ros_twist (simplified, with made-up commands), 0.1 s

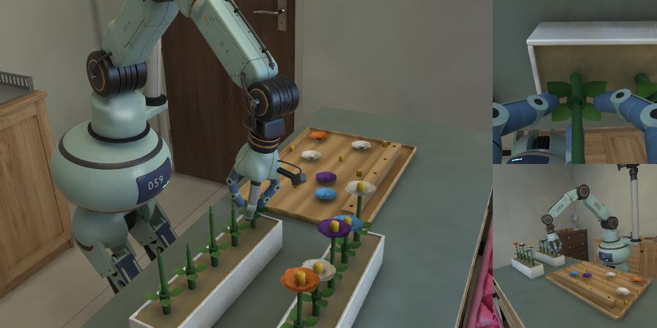R 456 -180 114, -22 0 -98, -52 -84 12, 32, tips 0 -25 147, 23 15 147, -17 10 145. Base. Camera 918 -985 699, -44 77 -46, 87 48 -3

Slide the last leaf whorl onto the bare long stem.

twist: {linear: {x: 0.000, y: 0.000, z: 0.069}, angular: {x: 0.00, y: 0.00, z: 0.00}}
gripper: {position: 0.043}
thumb: {thumb_x: 0.000, thumb_y: -0.026, thumb_z: 0.000}
index: {index_x: 0.019, index_y: 0.010, index_z: 0.000}
middle: {middle_x: -0.026, middle_y: 0.020, middle_z: 0.006}
cmd_vel: {linear: {x: 0.000, y: 0.000}, angular: {z: 0.00}}
